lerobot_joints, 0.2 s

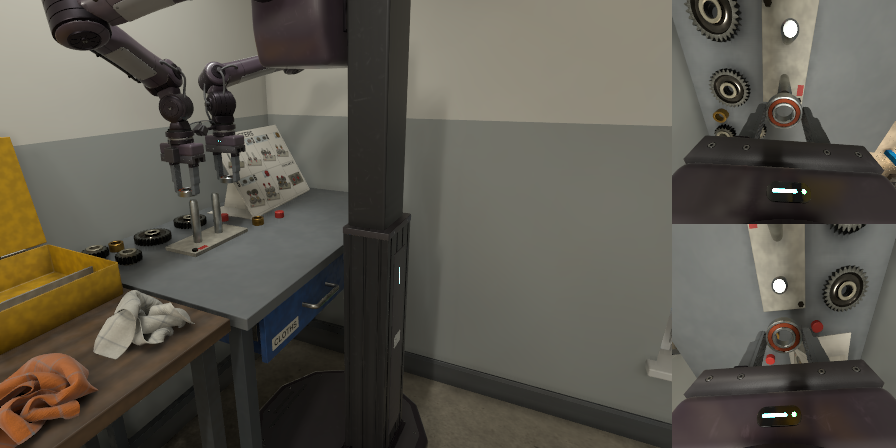R joints 62 25 -92 94 -77 -26 66, 393 -60 969, -1 0 -100, 100 0 -1, 51. L joints 70 32 -103 100 -69 -21 66, 392 106 968, 0 0 -100, -100 0 0, 51. Torso joints 944. Base. Camera -457 893 1237, 43 -84 -32, -89 -45 -1
{"right_j1.pos": 61.8, "right_j2.pos": 24.8, "right_j3.pos": -91.8, "right_j4.pos": 93.7, "right_j5.pos": -77.2, "right_j6.pos": -26.1, "right_j7.pos": 66.4, "right_grip.pos": 46, "left_j1.pos": 69.9, "left_j2.pos": 31.9, "left_j3.pos": -102.8, "left_j4.pos": 99.7, "left_j5.pos": -69.3, "left_j6.pos": -20.8, "left_j7.pos": 65.8, "left_grip.pos": 46, "t1.pos": 944.1, "forward.pos": 0.0, "left.pos": 0.0, "turn_left.pos": 0.0}

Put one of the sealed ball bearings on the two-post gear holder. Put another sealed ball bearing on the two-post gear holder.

{"right_j1.pos": 61.8, "right_j2.pos": 24.8, "right_j3.pos": -91.8, "right_j4.pos": 93.7, "right_j5.pos": -77.2, "right_j6.pos": -26.1, "right_j7.pos": 66.4, "right_grip.pos": 37, "left_j1.pos": 69.6, "left_j2.pos": 30.6, "left_j3.pos": -102.8, "left_j4.pos": 98.7, "left_j5.pos": -69.2, "left_j6.pos": -21.0, "left_j7.pos": 66.2, "left_grip.pos": 37, "t1.pos": 944.2, "forward.pos": -0.1, "left.pos": 0.0, "turn_left.pos": 0.0}
